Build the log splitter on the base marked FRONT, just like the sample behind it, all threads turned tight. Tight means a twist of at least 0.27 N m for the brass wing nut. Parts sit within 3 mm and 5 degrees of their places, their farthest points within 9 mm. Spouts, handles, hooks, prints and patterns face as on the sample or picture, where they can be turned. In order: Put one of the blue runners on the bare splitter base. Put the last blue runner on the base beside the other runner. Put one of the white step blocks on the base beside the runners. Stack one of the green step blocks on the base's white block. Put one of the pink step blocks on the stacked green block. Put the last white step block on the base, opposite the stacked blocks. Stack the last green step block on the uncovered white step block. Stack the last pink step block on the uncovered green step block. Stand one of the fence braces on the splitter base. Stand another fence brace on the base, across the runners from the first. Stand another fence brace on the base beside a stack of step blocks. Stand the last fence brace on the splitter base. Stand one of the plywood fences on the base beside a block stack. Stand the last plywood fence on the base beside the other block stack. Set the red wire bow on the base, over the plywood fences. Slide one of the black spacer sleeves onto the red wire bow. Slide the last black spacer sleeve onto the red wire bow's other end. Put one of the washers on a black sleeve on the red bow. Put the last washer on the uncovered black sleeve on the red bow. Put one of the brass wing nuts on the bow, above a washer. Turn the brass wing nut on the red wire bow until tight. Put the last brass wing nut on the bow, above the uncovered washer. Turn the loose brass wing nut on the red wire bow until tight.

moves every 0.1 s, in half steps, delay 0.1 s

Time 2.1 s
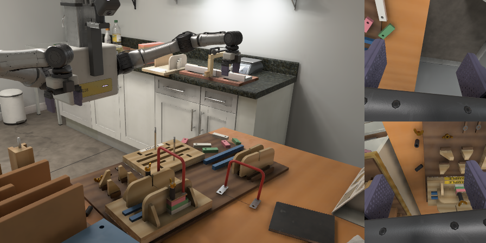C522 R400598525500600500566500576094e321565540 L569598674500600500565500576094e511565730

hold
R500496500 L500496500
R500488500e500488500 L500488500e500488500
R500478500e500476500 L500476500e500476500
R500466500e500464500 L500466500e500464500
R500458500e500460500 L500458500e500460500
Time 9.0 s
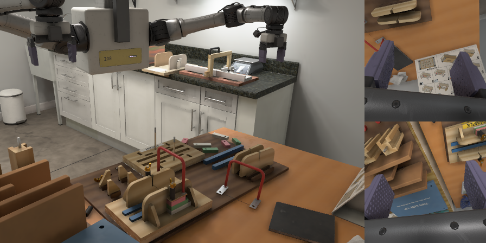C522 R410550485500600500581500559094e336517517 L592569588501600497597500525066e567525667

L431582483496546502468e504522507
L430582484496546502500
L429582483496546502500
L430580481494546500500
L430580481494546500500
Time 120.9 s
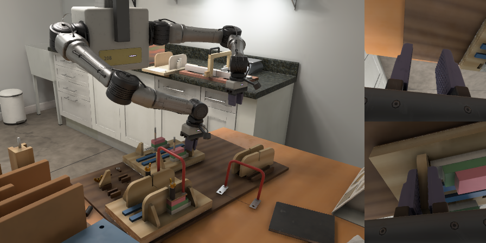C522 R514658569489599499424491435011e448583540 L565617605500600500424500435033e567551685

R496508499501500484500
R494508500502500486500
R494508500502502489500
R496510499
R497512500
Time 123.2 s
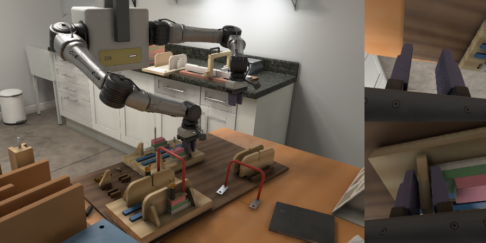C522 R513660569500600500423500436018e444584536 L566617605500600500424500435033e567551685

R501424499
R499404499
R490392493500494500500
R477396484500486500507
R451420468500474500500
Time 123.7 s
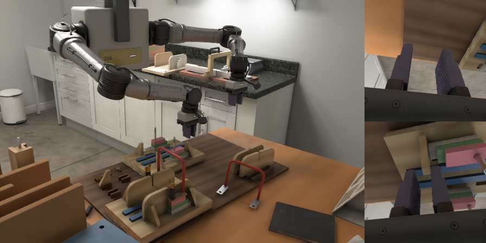C522 R511637568501600500426501433018e441570527 L566617605500600500424500435033e567551685

R426450453501460501500
R412482442500452503500e424466438
R407506438499448501500
R406522437499446501500
R406528437501448501500
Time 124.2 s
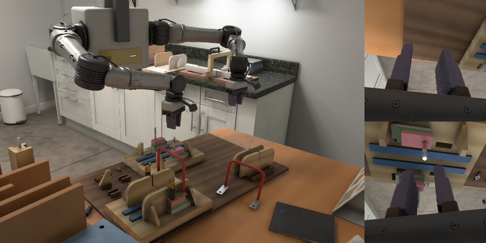C522 R491629555501600500457500410025e421562511 L566617605500600500424500435033e567551685

R407528438501448501500
R409528439499448501500
R409528439499448501500
R409528439500448500500
R409526439500448500500e406482483
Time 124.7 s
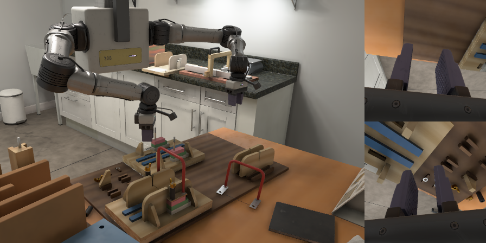C522 R466636538500600500504500400025e395561503 L566617605500600500424500435033e567551685

R410526438500448500500
R410526438499448501500
R409530439499450501500
R416538443500452500500
R426546450500458500500
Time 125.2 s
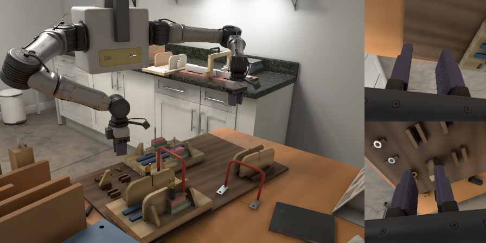C522 R442644522500600500549500413025e370559502 L565617605500600500424500435033e567551685

R451548468500472500500e468508505
R477540484499486501500
R496524496
R500508500
hold
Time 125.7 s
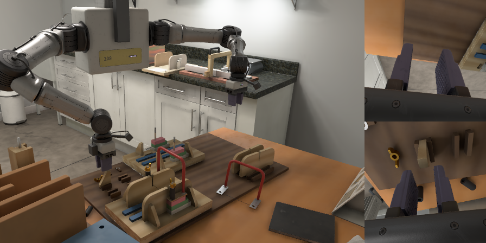C522 R433653516500600500564500423025e367561503 L566617605500600500424500435033e567551685

hold
R500518500
R501534501
R501544501
R500542500
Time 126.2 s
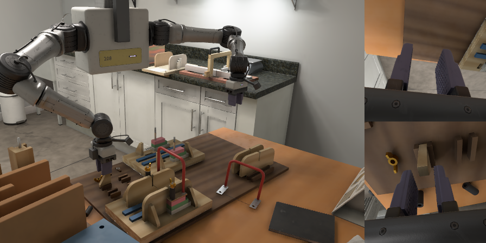C522 R433659516500600500564500423025e368564503 L566617605500600500424500435033e567551685

R500538500
R500532500
R500520500
hold
hold
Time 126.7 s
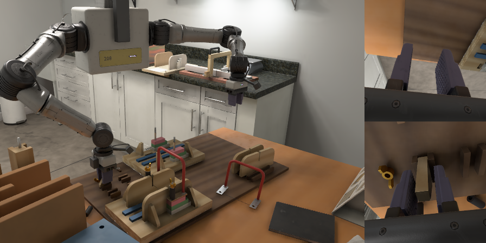C522 R433666516500600500564500423025e370569504 L566617605500600500424500435033e567551685

R501498499500498500475
hold
hold
hold
hold
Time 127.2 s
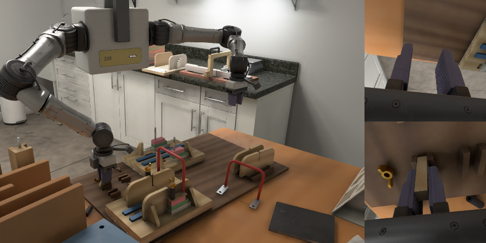C522 R433666516500600500564500424011e370568504 L565617605500600500424500435033e567551685

hold
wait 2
R500480500
R501456501501502499500
R504428507501504499500e484456493
R510410515500508500500
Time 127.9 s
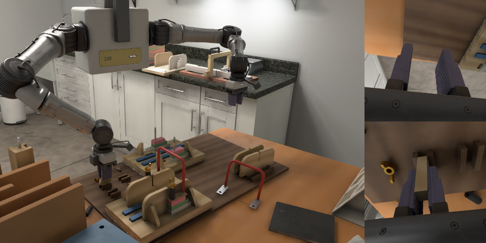C522 R433660516501600500564500423011e368563503 L566617605500600500424500435033e567551685

R522406532500518500500
R536416550500528500500
R549432568499536499500
R556448577500542497500e558496494
R561462584498546496500e573502495
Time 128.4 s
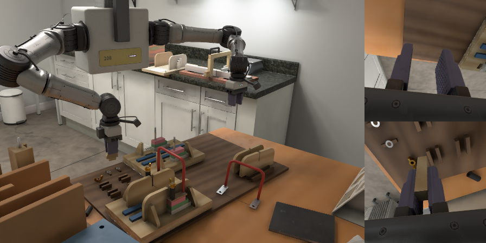C522 R442638529501600499544498410011e374557502 L565617605500600500424500435033e567551685

R561470587497548497500
R562474588497548497500
R562476588498548496500
R561478587497550497500e601522518
R561476587499550499500e608518527
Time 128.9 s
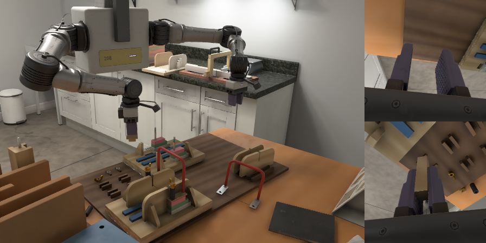C522 R458630552503600495502495400011e399562504 L565617605500600500424500435033e567551685

R562476588499548499500e610516534
R562476586497548497500
R561476587496548499500
R561478587497550500500
R562484588497550500500
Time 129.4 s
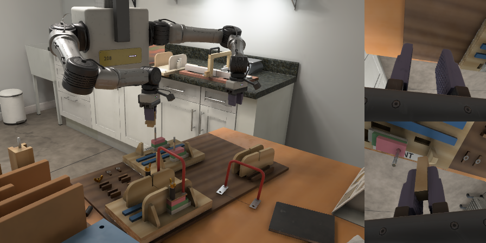C522 R475623575501600491458492409011e428567516 L565617605500600500424500435033e567551685

R561494587496548499500
R554514577496542499500
R543534562499534499500
R528552543500524500500
R518566528500516500500
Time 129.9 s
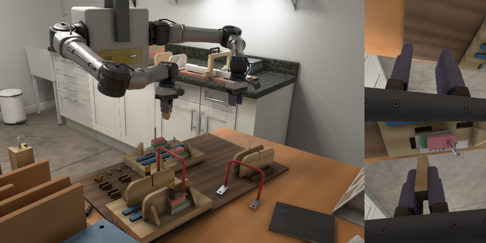C522 R489627595497599489428490432011e446576533 L566617605500600500424500435033e567551685

R510572512
R504576504499502499500
R500576500
R499574501
R500560500
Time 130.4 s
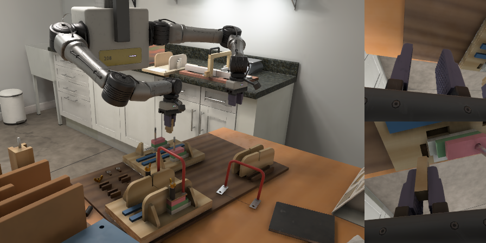C522 R491646598496599488424490436011e445586539 L566617605500600500424500435033e567551685

R500544500
R500524500
hold
hold
hold
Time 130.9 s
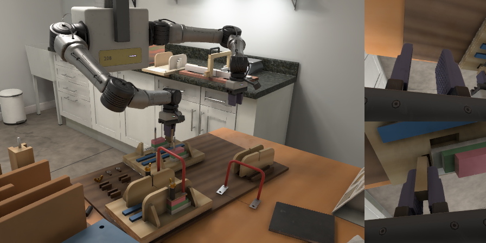C522 R491654598497599488424490436011e444589540 L566617605500600500424500435033e567551685

R499502499e501494499
R497506497
R496508496
R494510495500502500500
R496510499
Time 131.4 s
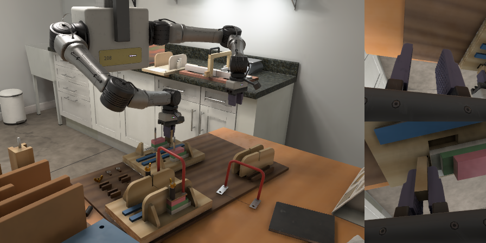C522 R490656597497599488424490436011e443589539 L566617605500600500424500435033e567551685

R499510504
R500508506501500501500
R499508501507500498500
R500506497513500495500
R498508496515498495500
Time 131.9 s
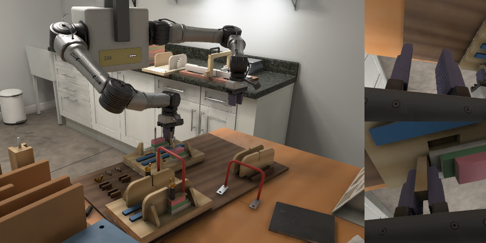C522 R490658597498600493423494436011e441591539 L565617605500600500424500435033e567551685

R498508496515498495500
R498510496511500497500
R496512499
R494514500
R494514500
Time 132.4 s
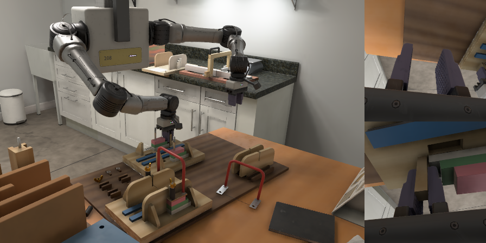C522 R489660597500600501424501435011e438593536 L566617605500600500424500435033e567551685

R494518500
R492522500
R490526502
R489530500
hold
hold
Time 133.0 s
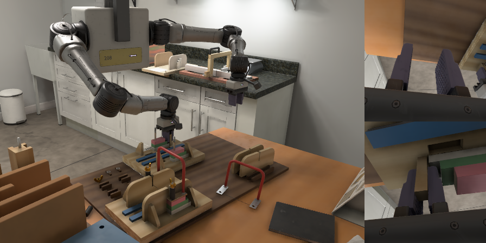C522 R489660597500600501424501435011e437593536 L566617605500600500424500435033e567551685

R494514500
R499502499500500500510
R500498500500500500507
hold
hold
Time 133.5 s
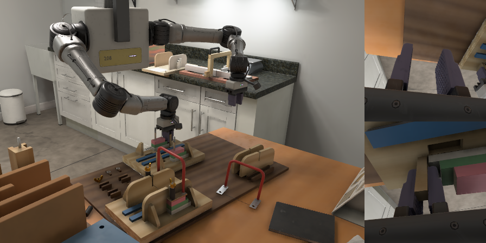C522 R489660597500600501424501435014e437593536 L566617605500600500424500435033e567551685

hold
hold
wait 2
R500480500 L504508481500486500495
R500458500 L508518459500472500500
R501430496 L515528432500454500500
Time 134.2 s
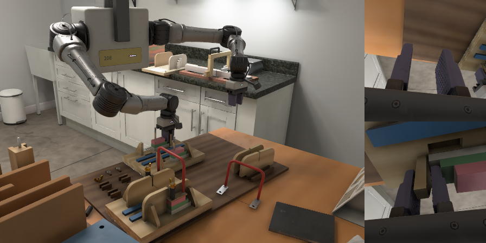C522 R489657597501600501424501435018e438591535 L566619603500600500429500430033e568552680

R497410494e510450474 L517538415500438500500
R488400483 L518542402500430500500
R478402468 L519544397500428500500
R464418447 L519544397499428499500
R452438431 L519544397499428499500e484528394
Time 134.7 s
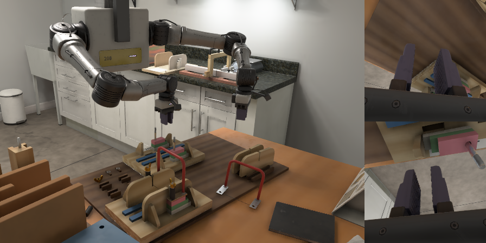C522 R486633592501600501424501435018e435577525 L571629579499600500479500402028e568560654

R445458418 L519544397499426499500e476526390
R442472413 L521544399500428500500
R438482412 L519546403500430500500
R438484412 L517546412499436499500
R439486410 L512542437500454497500
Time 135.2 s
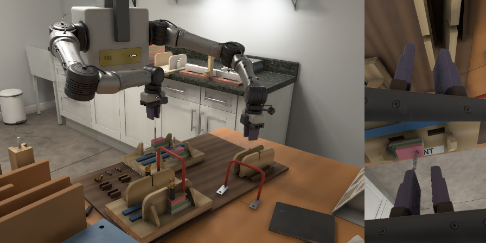C522 R471623570501600501424501435018e412569509 L576641553499600500543501410028e559569626

R440488411 L507534466501476499500
R439488413e396466471 L504520487500490500500
R440486411 L503508497
R439486410
R439486410
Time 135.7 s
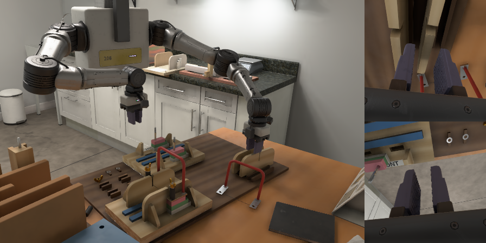C522 R455620546501600501424501435018e383561502 L577647546499600500558501419028e554573619

R439488410
R439488410
R440486411e413472511
R439486413499500501500
R440490414
